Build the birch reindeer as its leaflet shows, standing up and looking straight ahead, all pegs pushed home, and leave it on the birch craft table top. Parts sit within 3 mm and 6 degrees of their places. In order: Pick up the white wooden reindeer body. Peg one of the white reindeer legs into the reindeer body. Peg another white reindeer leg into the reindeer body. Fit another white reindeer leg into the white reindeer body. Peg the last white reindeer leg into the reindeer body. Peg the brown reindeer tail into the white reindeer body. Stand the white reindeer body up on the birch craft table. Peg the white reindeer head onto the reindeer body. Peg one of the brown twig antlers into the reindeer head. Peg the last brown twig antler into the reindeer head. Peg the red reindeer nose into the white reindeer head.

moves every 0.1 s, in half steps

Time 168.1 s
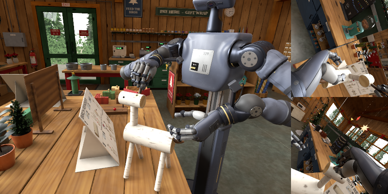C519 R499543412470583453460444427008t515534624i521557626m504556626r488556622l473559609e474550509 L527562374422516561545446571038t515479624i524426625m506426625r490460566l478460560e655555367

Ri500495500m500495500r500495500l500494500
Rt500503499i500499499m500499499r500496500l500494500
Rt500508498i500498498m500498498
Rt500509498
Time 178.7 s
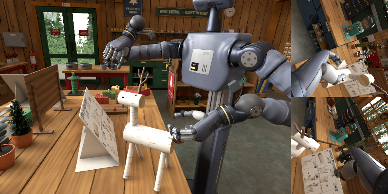C519 R468529440475597507446492416030t515526624i521570625m504572625r487571622l472573610e466524522 L526562374422516561545446571038t515479624i524426625m506426625r490460566l478460560e655555367

R417518576518524494500i500501500
R420518582512528493500i500501500
R425520586509534492500
R430520590505538492500
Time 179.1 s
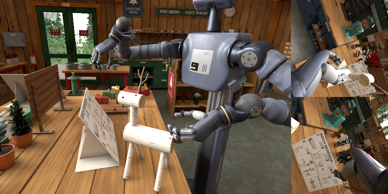C519 R449534461486596522427505432032t515524624i521570625m504571625r487571622l472573610e468524535 L526562374422516561545446571038t515479624i524426625m506426625r490460566l478460560e655555367

R434522592500544493500e520496565
R437522598498548492500e523496567
R440524600496550493500e526498564
R444526602492552495500e529500562
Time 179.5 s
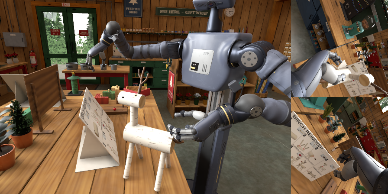C519 R435540482501598522407509463032t515524624i521570625m504571625r487571622l472573610e473524550 L527562374422516561545446571038t515479624i524426625m506426625r490460566l478460560e655555367

R450528601492554495500e531498561
R459530601492554495500
R469534597496552498500
R479538594497552499500
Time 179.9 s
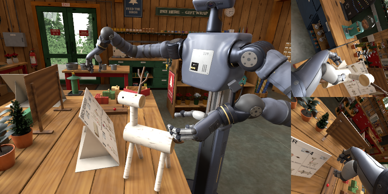C519 R427547504511598515401511503032t515524624i521570625m504571625r487571622l472573610e480523563 L526562374422516561545446571038t515479624i524426625m506426625r490460566l478460560e655555367

R489542592497552499500
R500546591498550501500
R510550587502550503500
R519554584505550504500
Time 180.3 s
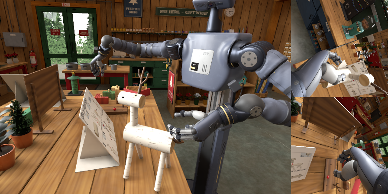C519 R427558524515599509409510541032t515524624i521570625m504571625r487571622l472573610e488520574 L526562374422516561545446571038t515479624i524426625m506426625r490460566l478460560e655555367

R529558581505550504500
R539562579506550506500
R548566578507550508500
R555568577509548507500
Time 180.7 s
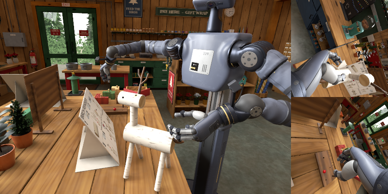C519 R436572541513599508431503572032t515524624i521570625m504571625r487571622l472573610e497514582 L526562374422516561545446571038t515479624i524426625m506426625r490460566l478460560e655555367

R556568576509548507500
R557570573509550507500
R557570573509550507500
R555570574509548507500
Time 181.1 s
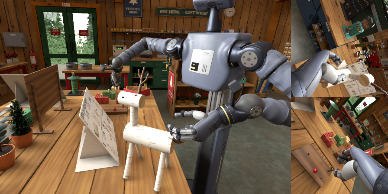C519 R449588558511599510462495592032t515524624i521570625m504571625r487571622l472573610e501509585 L526562374422516561545446571038t515479624i524426625m506426625r490460566l478460560e655555367

R548570562508540505500
R534570542505526504500
R519556524503512501500
R507526508502504499500
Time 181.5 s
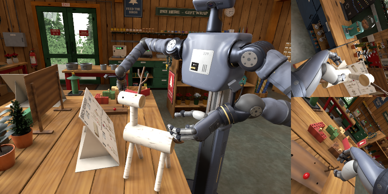C519 R455601567510599511479492597032t515524624i521570625m504571625r487571622l472573610e501510585 L526562374422516561545446571038t515479624i524426625m506426625r490460566l478460560e655555367

R500504500
hold
hold
hold
hold
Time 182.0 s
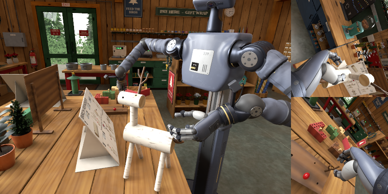C519 R455601567510599511479491597032t515524624i521570625m504571625r487571622l472573610e501510585 L527562374422516561545446571038t515479624i524426625m506426625r490460566l478460560e655555367

R499500498
hold
hold
hold
R501520502
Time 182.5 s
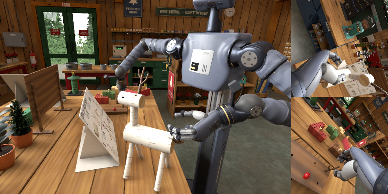C519 R455601566510599511479491597032t515524624i521570625m504571625r487571622l472573610e501510585 L527562374422516561545446571038t515479624i524426625m506426625r490460566l478460560e655555367

R504542502
R505552504
R505552504
R505550504498500501500
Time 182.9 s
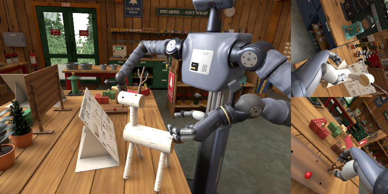C519 R456611567510599511479491597032t515524624i521570625m504571625r487571622l472573610e498516583 L526562374422516561545446571038t515479624i524426625m506426625r490460566l478460560e655555367

R505546504
R505540504
R505536504
R504534502
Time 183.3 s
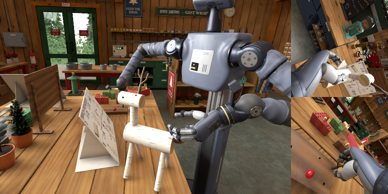C519 R457621568510599510479492597032t515524624i521570625m504571625r487571622l472573610e497521581 L527562374422516561545446571038t515479624i524426625m506426625r490460566l478460560e655555367

R502528503
R503516501
hold
hold
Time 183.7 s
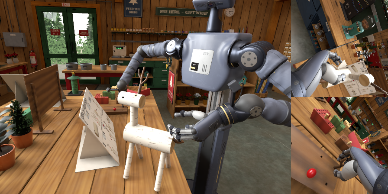C519 R457625568510599510479492597032t515524624i521570625m504571625r487571622l472573610e496523581 L526562374422516561545446571038t515479624i524426625m506426625r490460566l478460560e655555367

Rt500503500i500497500m500496500r500495500l500496500
Rt500504500i500496500m500495500
Rt500504500i500496500m500495500r500494500l500495500
Rt500504500i500496500m500495500r500494500l500495500
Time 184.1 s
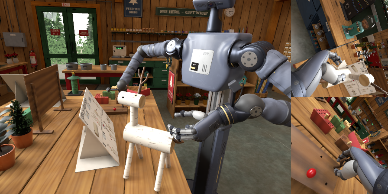C519 R457625568510599510479492597024t515527624i521567625m504566625r487566622l472569610e496523581 L526562374422516561545446571038t515479624i524426625m506426625r490460566l478460560e655555367

Rt500503500i500496500m500495500r500494500l500494500
Rt500503500i500496500m500495500r500494500l500494500
Rt500503500i500496500m500495500r500494500l500494500
Rt500504500i500496500m500495500r500494500l500494500
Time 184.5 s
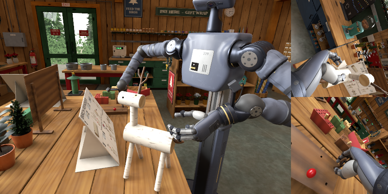C519 R457625568510599510479492597014t515531624i521561625m504559625r487557622l472561610e496523581 L526562374422516561545446571038t515479624i524426625m506426625r490460566l478460560e655555367

Rt500504500i500496500m500495500r500494500l500494500
Rt500504500i500496500m500495500r500494500l500494500
Rt499504500i500496500m500495500l500495499
Rt499500500i500495500m500499500
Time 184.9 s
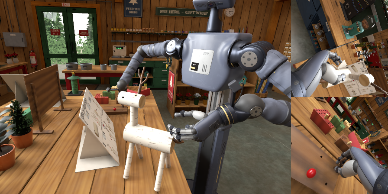C519 R457625568510599510479492597006t515535625i521556625m504555626r487551622l472553609e496523581 L527562374422516561545446571038t515479624i524426625m506426625r490460566l478460560e655555367

Ri500495500m500500499
Ri500495500
Rt500505499i500499499m500497499r500498500l500498500
Rt501510498i500499499m500496499
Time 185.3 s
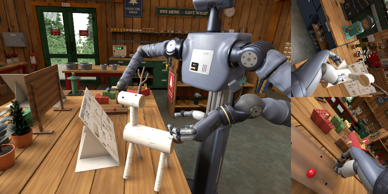C519 R457625568510599510479492597004t515535624i521552625m504555626r487550622l472552609e496523581 L526562374422516561545446571038t515479624i524426625m506426625r490460566l478460560e655555367

Ri500499499m500496499
Ri500498499m500495498
Ri500497499m500494498l500499500
Rt499507498
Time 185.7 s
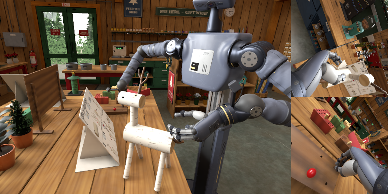C519 R457625568510599510479492597001t516537624i521552625m503555626r487549622l472550609e496523581 L527562374422516561545446571038t515479624i524426625m506426625r490460566l478460560e655555367

hold
Rt499508497
hold
hold
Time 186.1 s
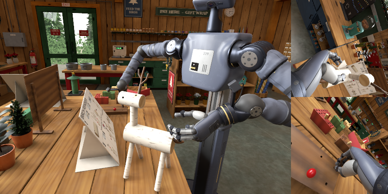C519 R457625568510599510479492597001t516537624i521551624m503554626r487549622l472550609e496523581 L526562374422516561545446571038t515479624i524426625m506426625r490460566l478460560e655555367

Rt498508497m501494497
R500498500
R500492500t498509497
R498484501
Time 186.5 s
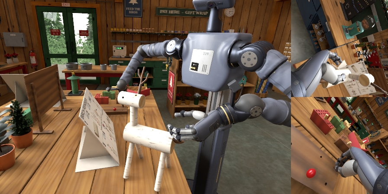C519 R457623568510599510479492597001t516537624i521551624m504554626r487549622l472550609e496523581 L526562374422516561545446571038t515479624i524426625m506426625r490460566l478460560e655555367

R500474500
R500468500t498507498i499499499
R500480500
R500494500
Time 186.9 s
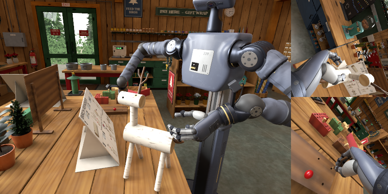C519 R457619568510599510479492597001t516537624i521551624m504554626r487549622l472550609e497519582 L527562374422516561545446571038t515479624i524426625m506426625r490460566l478460560e655555367

Ri500499500
R500500500
R499496498
R494476490495496499500
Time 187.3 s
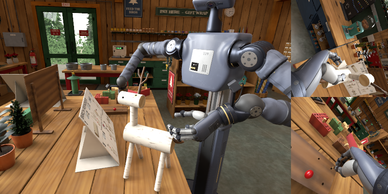C519 R457618568510599510478493597001t516537624i521552624m503554626r487549622l472550609e497519582 L526562374422516561545446571038t515479624i524426625m506426625r490460566l478460560e655555367

R486454476488488495500
R473438458480480489500
R464430442472472484500t497507498
R459428434467468483500
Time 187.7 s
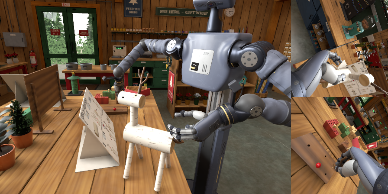C519 R451604557519598495462512592001t516537624i521551624m503554626r487549622l472550609e500512584 L527562374422516561545446571038t515479624i524426625m506426625r490460566l478460560e655555367

R456430433467468483500
R456430433468470484500t497509497m501493497
R458430432468468484500t498510496i500498499
R458432432469466486500t497509497i500499500
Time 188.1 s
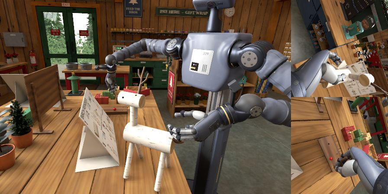C519 R443590543532592480447535577001t515537624i521551624m504555626r487549622l472550609e500511584 L526562374422516561545446571038t515479624i524426625m506426625r490460566l478460560e655555367

R460434428470466488500t497507498
R462436427472464491500
R463438425472462496500
R466440423474460499500i500500499e465530467
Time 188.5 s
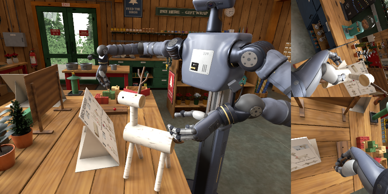C519 R435575526546584471432554550001t515537624i521551625m504555626r487549622l472550609e493518579 L526562374422516561545446571038t515479624i524426625m506426625r490460566l478460560e655555367

R468442422476458503500e461526461
R468444419478458506500e461522458
R469446416478456510500
R472448417479454512500
